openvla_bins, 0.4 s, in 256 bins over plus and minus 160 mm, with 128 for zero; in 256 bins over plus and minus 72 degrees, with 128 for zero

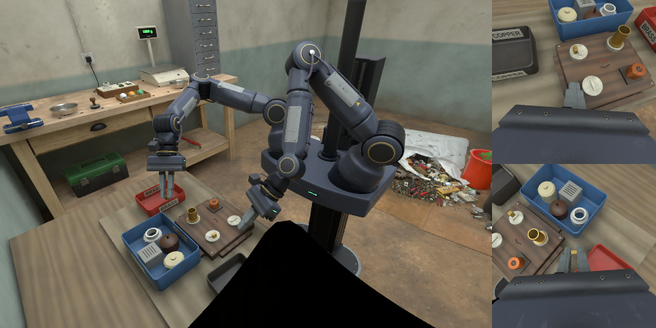R -252 96 781, 0 100 -3, -100 0 4, 11. L -10 182 726, -61 77 18, -39 -49 78, 0. Base. Camera 591, -2 -84 -54

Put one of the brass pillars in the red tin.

95 126 158 129 145 138 0 128 128 128 128 128 128 0 128 128 128
